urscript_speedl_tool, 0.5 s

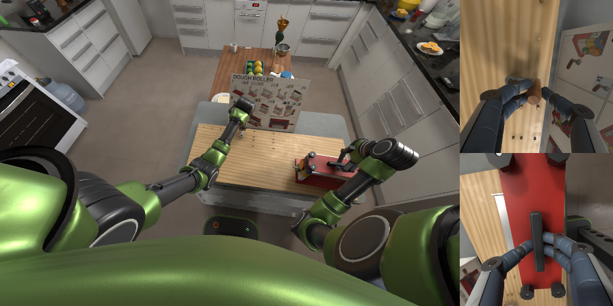R 483 617 272, 0 100 0, -19 0 -98, 9, tips 0 -11 144, 12 16 146, -12 16 146. L 76 728 569, 0 100 0, 16 0 99, 11, tips 0 14 144, 12 -15 147, -12 -14 146. Base. Head 8 62. Camera 1696, 0 88 47, 100 0 0

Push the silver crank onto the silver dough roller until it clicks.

speedl(in_tool([0.000, 0.000, 0.000, 0.00, 0.00, 0.00]), a=5) # right
rq_move(255) # right
set_thumb([0.000, 0.000, 0.000]) # right
set_index([0.000, 0.000, 0.000]) # right
set_middle([0.000, 0.000, 0.000]) # right
speedl(in_tool([0.000, -0.001, 0.012, 0.00, 0.00, 0.00]), a=5) # left
rq_move(255) # left
set_thumb([0.000, 0.000, 0.000]) # left
set_index([0.000, 0.000, 0.000]) # left
set_middle([0.000, 0.000, 0.000]) # left
set_base([0.000, 0.000, 0.000])
set_head([0.00, 0.00])
